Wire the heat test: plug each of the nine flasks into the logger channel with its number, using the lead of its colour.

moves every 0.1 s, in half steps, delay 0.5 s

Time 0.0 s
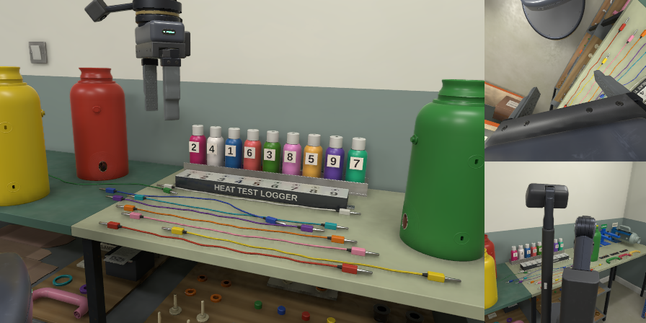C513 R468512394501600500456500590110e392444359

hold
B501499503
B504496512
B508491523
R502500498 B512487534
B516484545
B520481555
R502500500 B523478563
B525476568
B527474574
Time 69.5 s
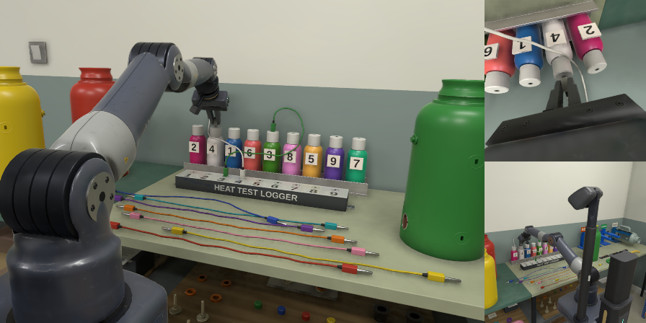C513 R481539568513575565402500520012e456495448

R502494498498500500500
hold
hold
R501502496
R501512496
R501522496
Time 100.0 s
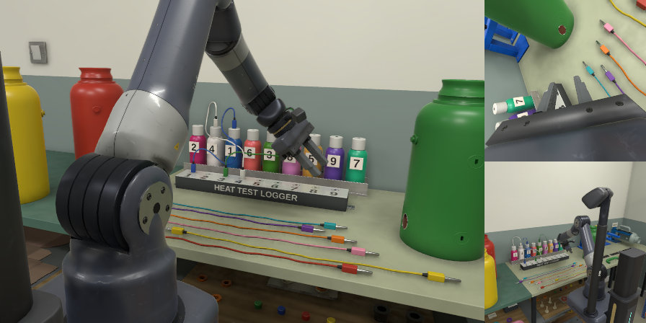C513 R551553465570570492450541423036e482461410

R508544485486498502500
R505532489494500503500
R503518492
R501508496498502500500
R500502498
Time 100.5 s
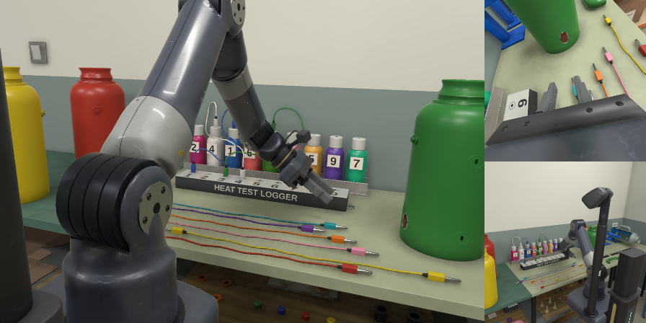C513 R556568458578559481470508405036e486470420

R498500500500500500500
hold
R500498498
hold
hold
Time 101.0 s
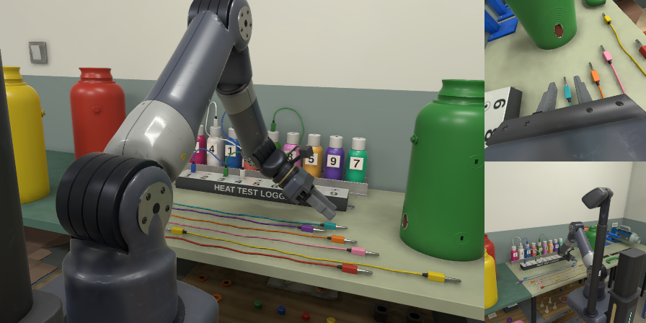C513 R557576456578559476471500404036e489475424

R498510502500498500487
R495522507502498500500
R497528504
R498528500
R500520498
R500510498
R500504498
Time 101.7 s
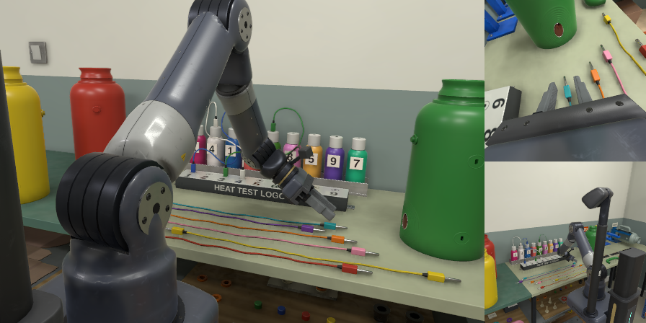C513 R557577456578559477471500404031e489476424

hold
hold
R500498498500500500477
hold
hold
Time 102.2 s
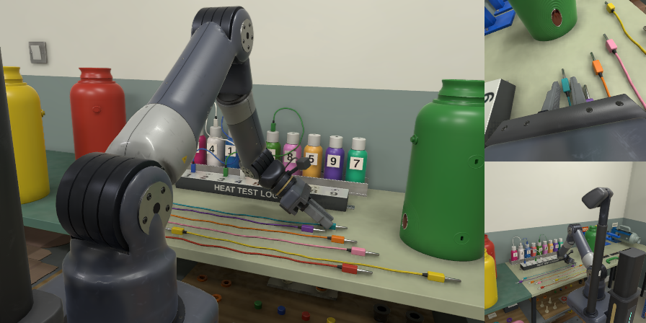C513 R556583457578559478472501404023e490480428

hold
hold
hold
hold
hold
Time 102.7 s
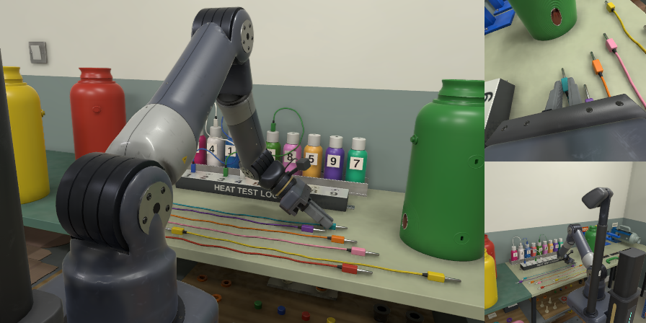C513 R556584457578559477472501404013e490480428

R500484500
R500468502506502499500
R495452511520508501500
R492444517535516506500
R491444521546524510500
R491454523552528512500
R488460530552530514500
R486464532552530516500
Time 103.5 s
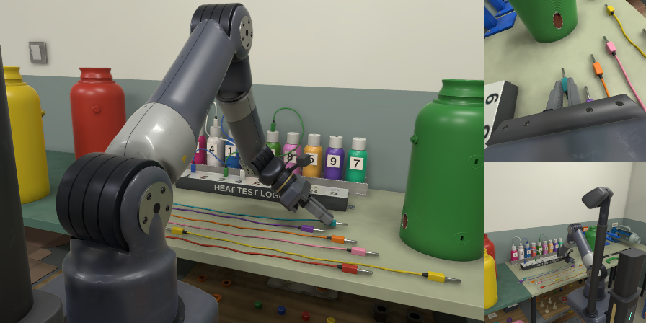C513 R556579458578559479470504405012e489476424

R484468536550528516500
R483470540551528518500
R481474545551530520500
R482476549551530520500
R480482551547530522500
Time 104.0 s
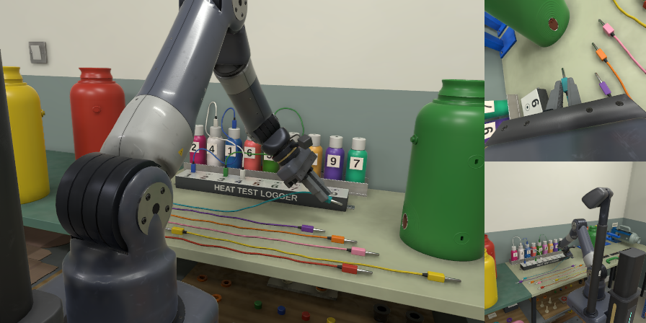C513 R553566465567574491447539425012e486466414

R480484551547530524500
R480488553547532524500
R482492553543532525500
R483498555542532529500
R485502554542532529500
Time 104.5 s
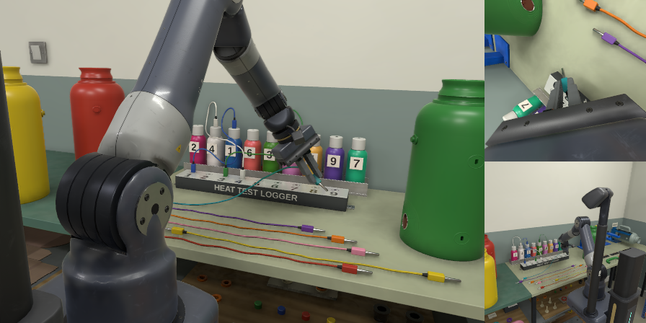C513 R549560476555583510425554462012e485462410

R486504552540534529500
R490506546536532530500
R493508537530528527500
R496510533525526523500
R498514531520520518500
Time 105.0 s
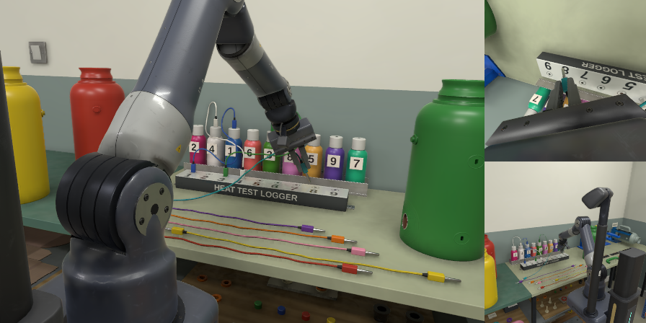C513 R544557491541586532409540508012e486462410

R501514528514514512500
R504514520507506507500
R504510514
hold
R500500500
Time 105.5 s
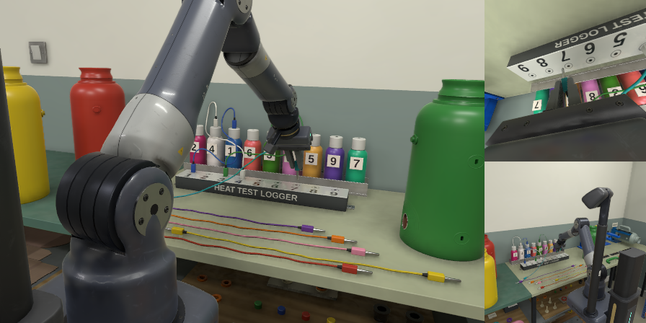C513 R542560503531582548410508543012e489466414

hold
hold
hold
hold
hold
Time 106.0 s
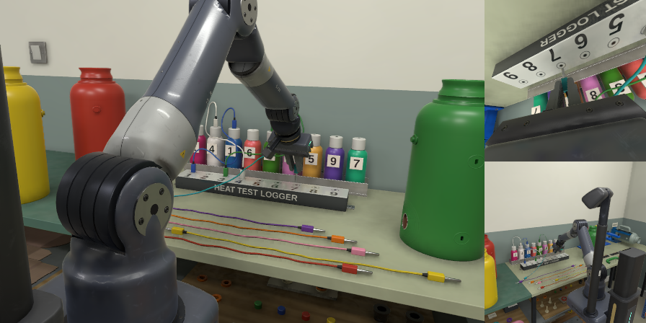C513 R542563508529581552413500549012e491470417

hold
R502500498500502498500
R504502498
R502508498
R502512498
